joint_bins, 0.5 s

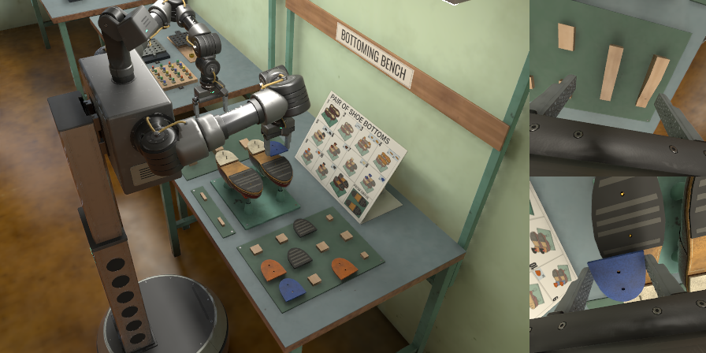R joints 100 3 -112 88 -69 11 83, 526 -43 187, 0 0 -100, -100 -4 0, 71. L joints 104 41 -115 132 -71 -2 -89, 401 269 191, 0 0 -100, -100 -5 0, 108. Torso joints 837. Base. Camera -173 -1308 1315, 34 67 -66, 89 -46 0

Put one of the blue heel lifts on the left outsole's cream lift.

117 88 132 99 125 127 139 158 128 128 128 128 128 128 128 250 128 128 128 128
